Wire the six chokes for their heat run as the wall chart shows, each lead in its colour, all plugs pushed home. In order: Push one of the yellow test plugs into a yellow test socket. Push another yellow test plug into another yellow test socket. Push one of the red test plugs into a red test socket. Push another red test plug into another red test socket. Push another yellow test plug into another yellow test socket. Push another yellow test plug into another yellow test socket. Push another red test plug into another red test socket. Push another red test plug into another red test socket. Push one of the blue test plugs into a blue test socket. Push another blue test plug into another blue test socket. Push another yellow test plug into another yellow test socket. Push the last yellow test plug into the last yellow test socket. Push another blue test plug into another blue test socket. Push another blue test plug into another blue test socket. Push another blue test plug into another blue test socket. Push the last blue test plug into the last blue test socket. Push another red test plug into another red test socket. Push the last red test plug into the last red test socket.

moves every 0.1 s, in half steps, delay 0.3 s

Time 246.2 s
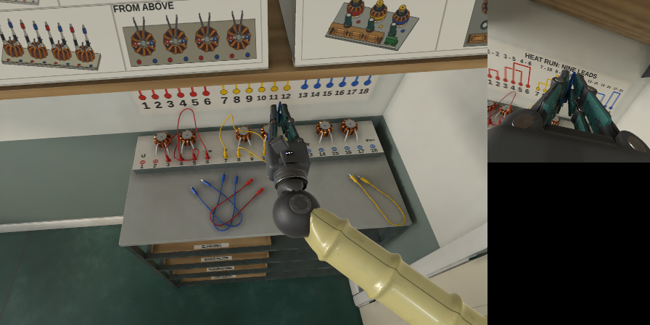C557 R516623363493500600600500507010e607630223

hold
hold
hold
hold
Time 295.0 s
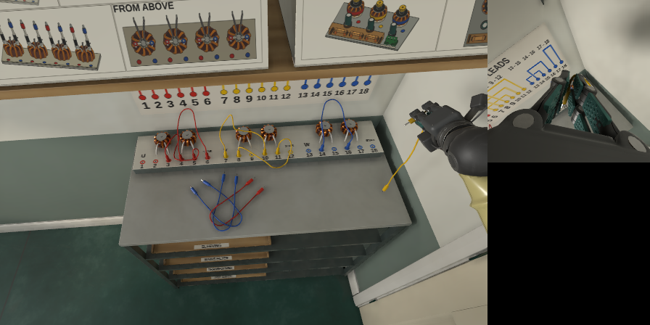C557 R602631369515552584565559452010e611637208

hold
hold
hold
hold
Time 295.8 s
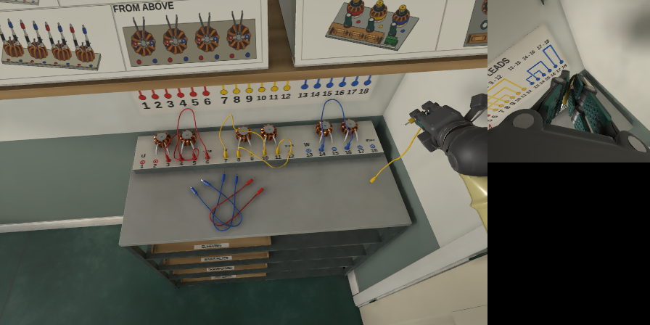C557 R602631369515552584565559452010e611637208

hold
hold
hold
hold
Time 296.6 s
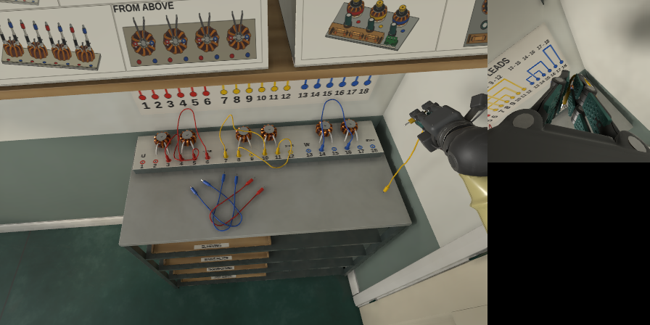C557 R602631369515552584565559452010e611637208

hold
hold
hold
hold
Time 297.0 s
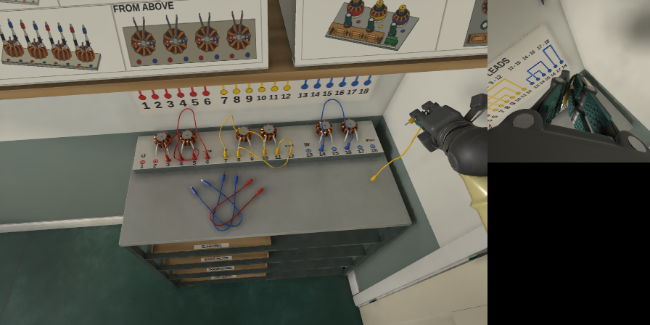C557 R602631369515552584565559452010e611637208

hold
hold
hold
hold
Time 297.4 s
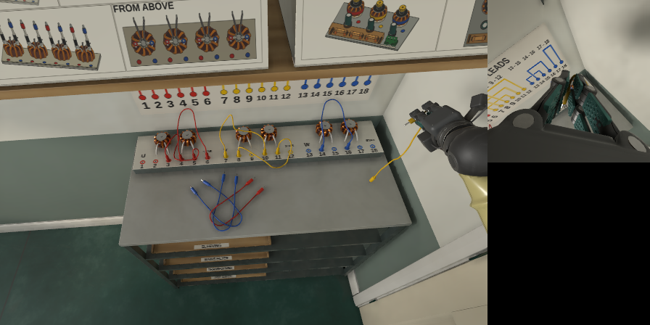C557 R602631369515552584565559452010e611637208

hold
hold
hold
hold
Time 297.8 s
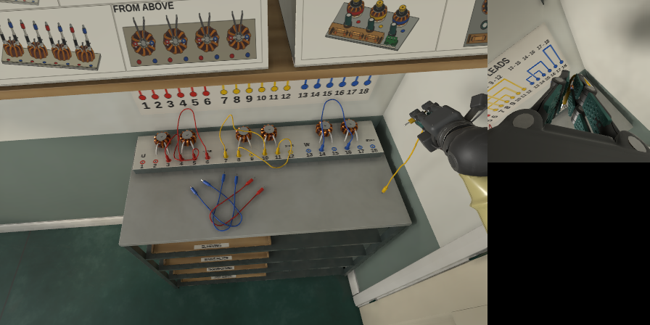C557 R602631369515552584565559452010e611637208

hold
hold
hold
hold
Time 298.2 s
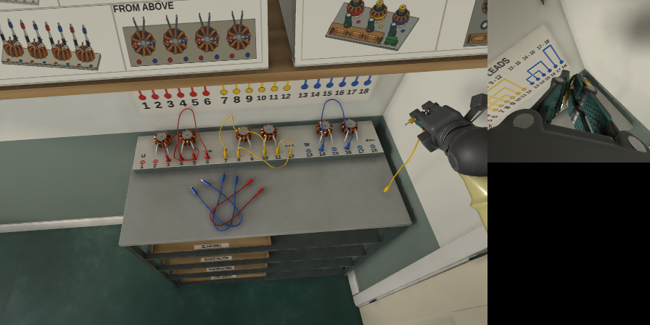C557 R602631369515552584565559452010e611637208

hold
hold
hold
hold
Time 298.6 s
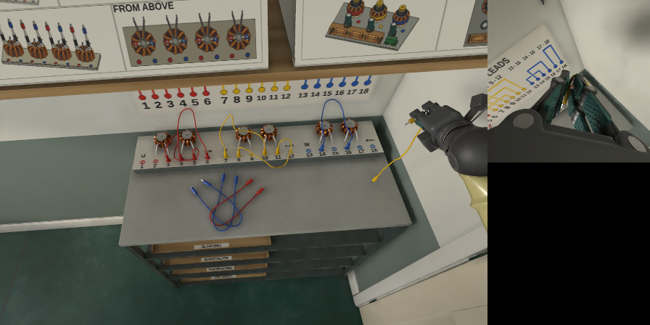C557 R602631369515552584565559452010e611637208

hold
hold
hold
hold
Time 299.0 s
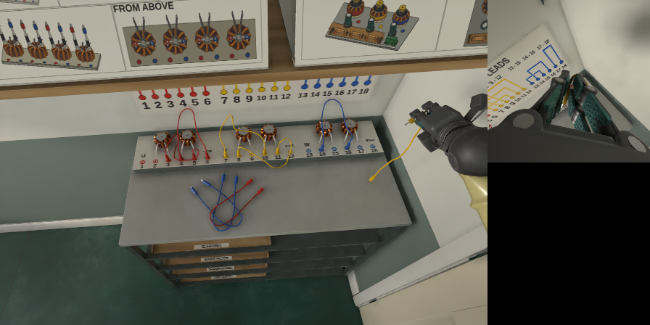C557 R602631369515552584565559452010e611637208

hold
hold
hold
hold
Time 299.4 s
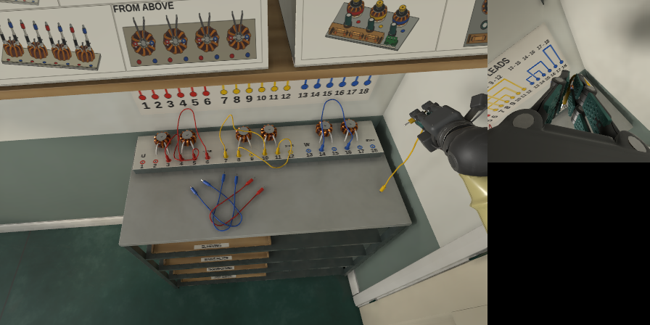C557 R602631369515552584565559452010e611637208

hold
hold
hold
R482500494
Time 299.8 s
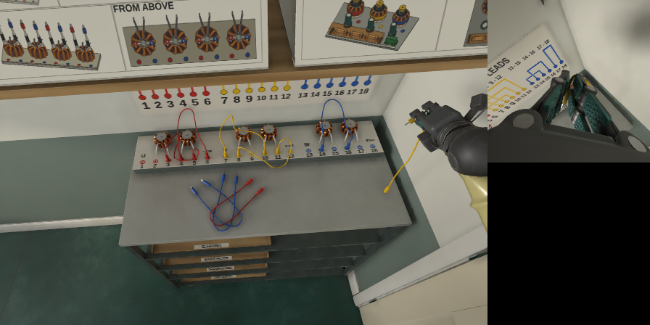C557 R602631369515552584565559452010e611637208

R461502485504498498500
R431504474513494493500
R408508465521490489500
R399514461525486481500
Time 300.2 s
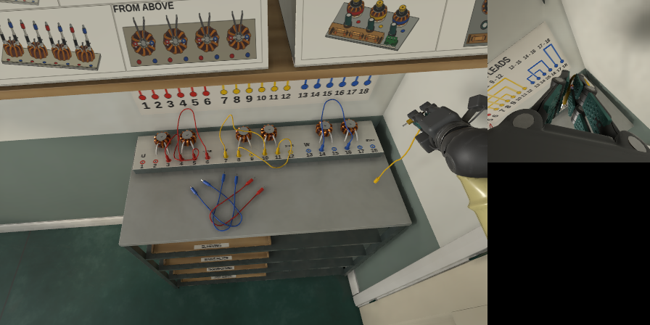C557 R600631368515552584565559452010e611637208

R399524463524484476500
R403544472521482473500
R411566481515480471500
R429588493506482469500
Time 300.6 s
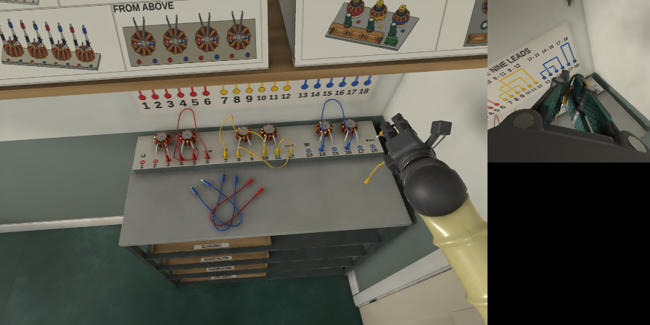C557 R584633362514539591573559464010e613644200

R446604503502482468500
R459610513500482467500
R458608521499484466500
R444592529498484468500e500498546
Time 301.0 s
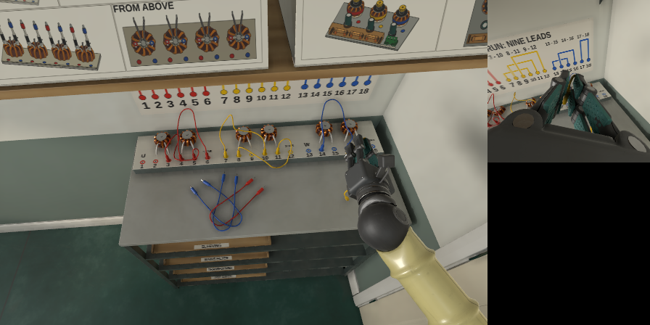C557 R565646357509525596587544480010e614651196

R422574538498484468500e495484570
R402550543496486469500e489466591
R393530545500486472500
R389524547502490478500
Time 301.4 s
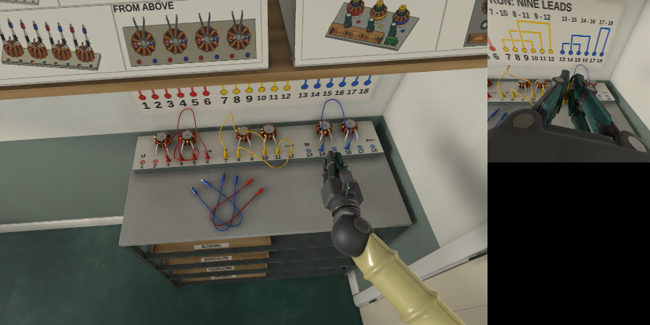C557 R553670362502524597598518493010e614653202

R386522548506492489500
R386522548510494497500
R388524549513496500500
R397532553514496501500
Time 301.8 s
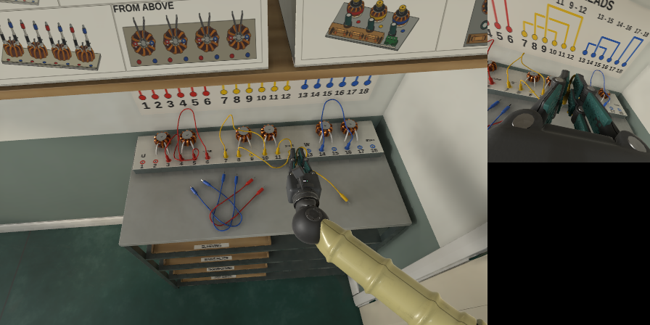C557 R530677372498523597600500502010e610645224

R410544559514496501500
R439564564516496500500
R468582569516498500500
R489594573516498502500
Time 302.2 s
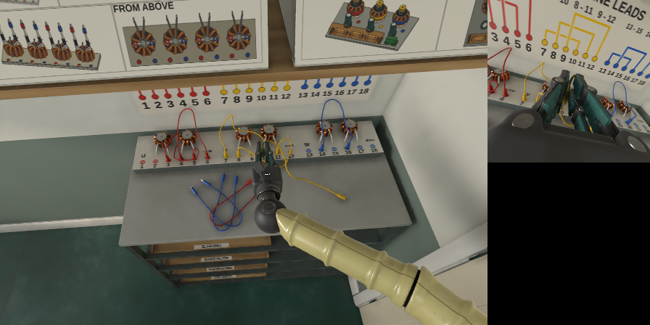C557 R509682381495516599600500505010e601645250

R496596573514498501500
R498590564510498500500
R498578554506500499500
R500556538
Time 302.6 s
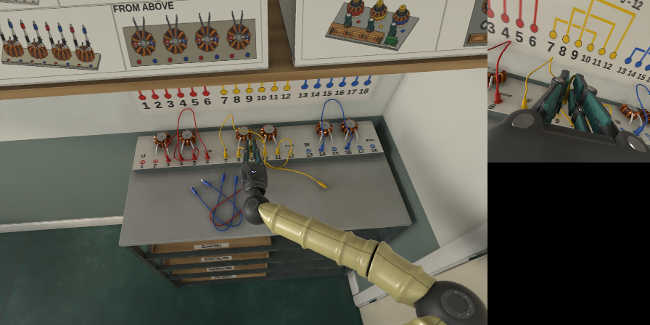C557 R500701398493504600600500507011e593658268

R501534524
R504514511
R503504502
hold
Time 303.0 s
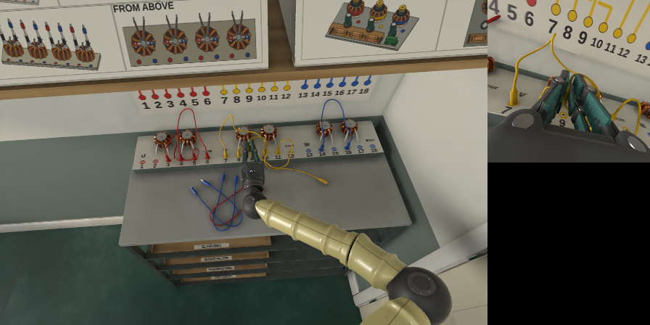C557 R499716409493500600600500507011e587670278

hold
hold
hold
hold
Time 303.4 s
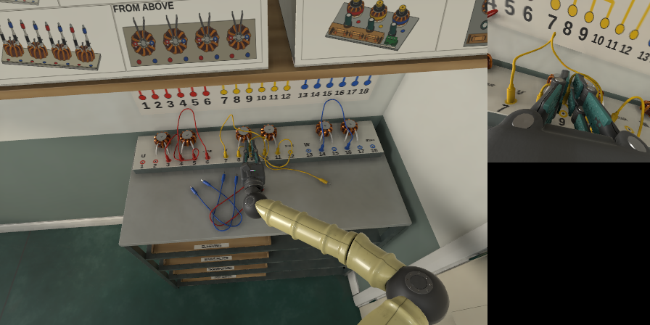C557 R499717410493500600600500507010e586671279

R502500501
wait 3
R498502499
R498504499
R500506500
R499504502
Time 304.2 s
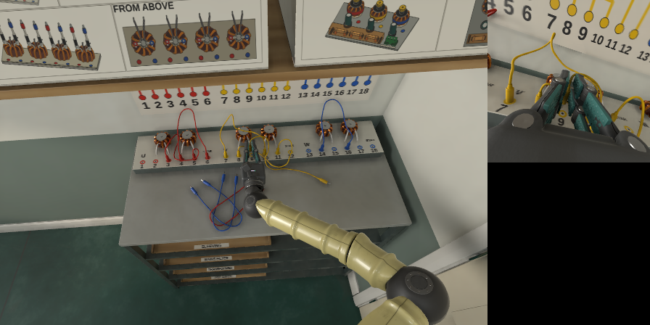C557 R500717410493500600600500507010e586671279

hold
hold
R498500499
hold
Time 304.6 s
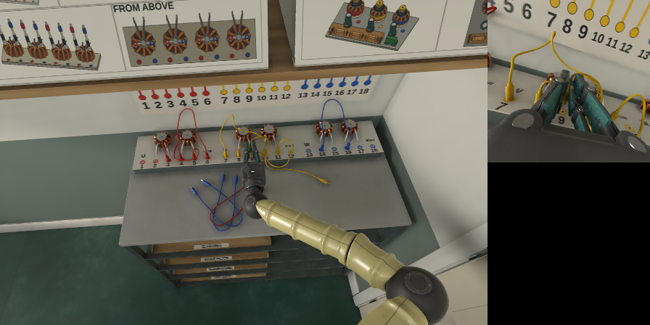C557 R500718410493500600600500507011e586672279

R500500500
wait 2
R501500498
R504500498
R507500498
R506500499
R504504501
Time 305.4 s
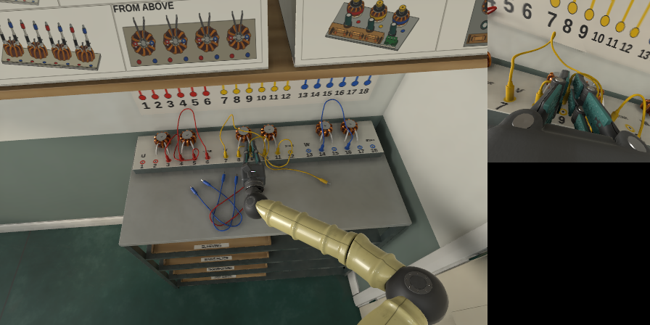C557 R500718410493500600600500507010e586672278

R502508501
R500510500
R498510499
R498512499
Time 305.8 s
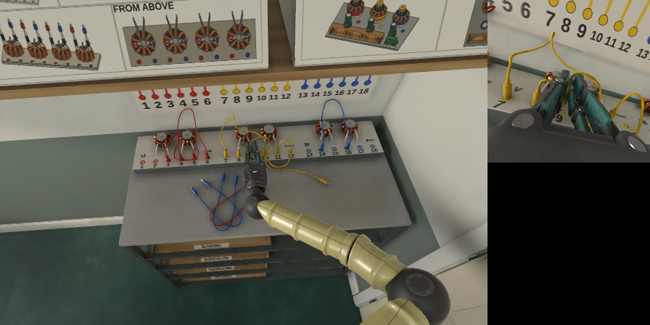C557 R501719409493500600600500507011e587672278

R500512500
R500514500
R500516500
R500514500
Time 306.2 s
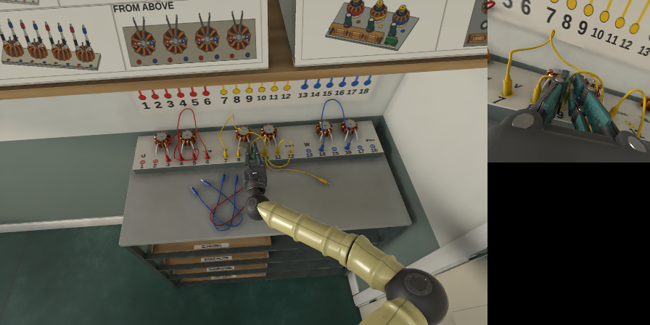C557 R501721409493500600600500507011e587674278

R500518500
R502520501
R502522501
hold
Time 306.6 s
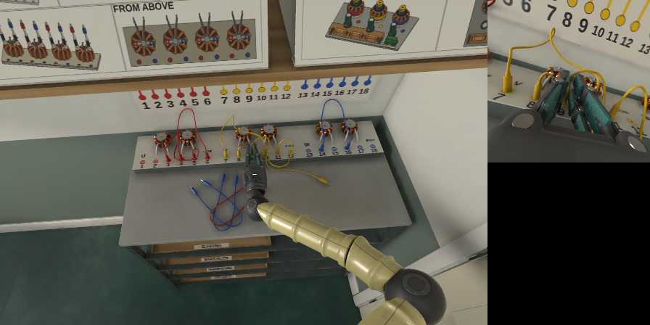C557 R501722409493499600600500507010e586675278

hold
R500512503
R500510503
R500508503
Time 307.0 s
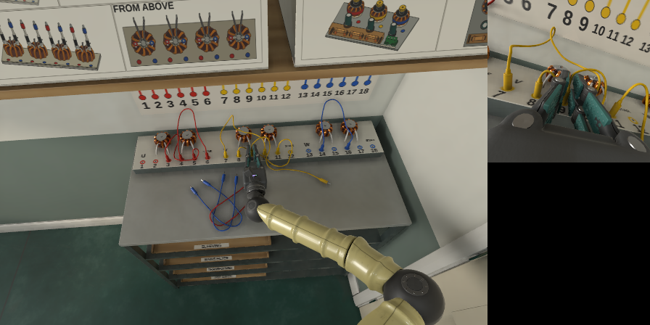C557 R501724409493499600600500507010e586676278

hold
hold
hold
hold
hold
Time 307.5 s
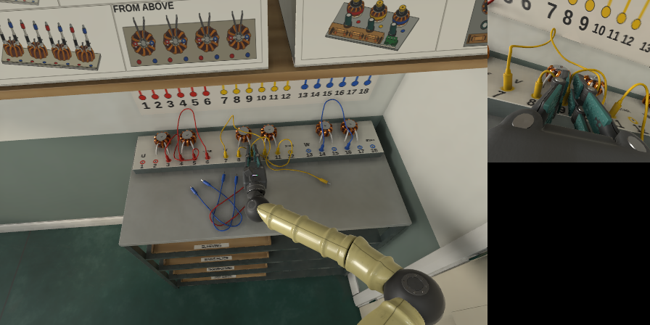C557 R501724409493499600600500507010e586676278

R499502502500500500500
hold
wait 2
R500500500
hold
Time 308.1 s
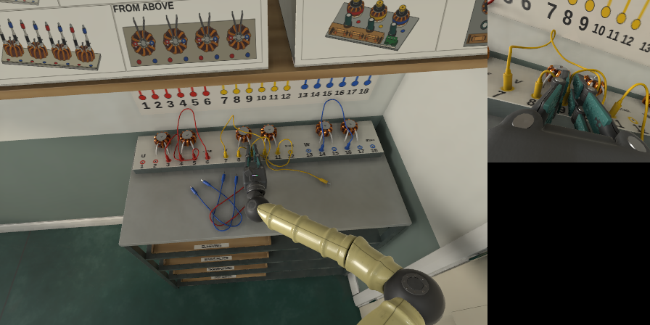C557 R501724409493499600600500507010e586676278

hold
hold
R497500500500500500539
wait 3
R498498496
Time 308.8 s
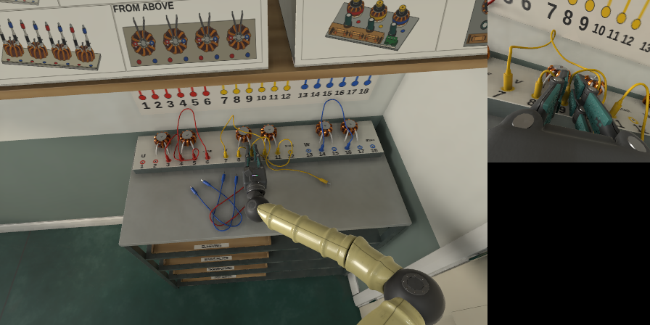C557 R501724409493499600600500507014e586676278

R499498482498500499500
R503494461
R504482427
R507470401
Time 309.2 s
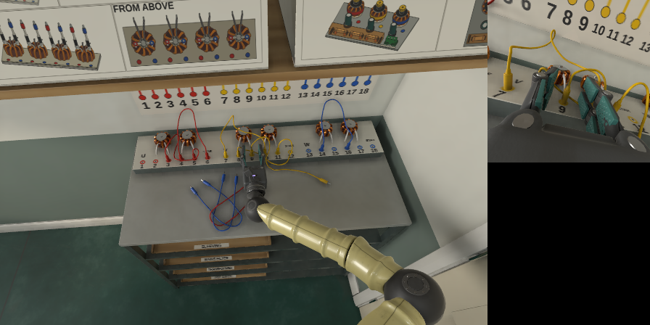C557 R501724409493499600600500507049e586676278

R507464388500500500500
R512462395497500498500
R528460423489502491500
R544460453478504485500
